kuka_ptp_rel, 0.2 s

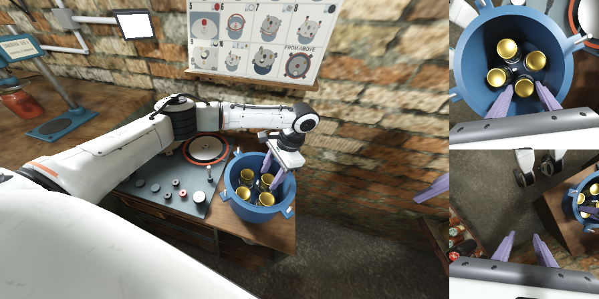R joints 111 60 -93 107 -76 101 -101, 421 -291 287, 0 0 -100, 51 86 0, 50. L joints 81 5 -89 68 83 -94 12, 490 16 97, -8 9 -99, 77 63 0, 62. Torso joints 317. Base. Head 25 46. Camera 143 34 567, 63 29 -72, 42 -91 0

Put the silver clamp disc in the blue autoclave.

L: PTP_REL {A1 1.23, A2 0.19, A3 0.92, A4 0.49, A5 0.76, A6 -1.45, A7 0.17}
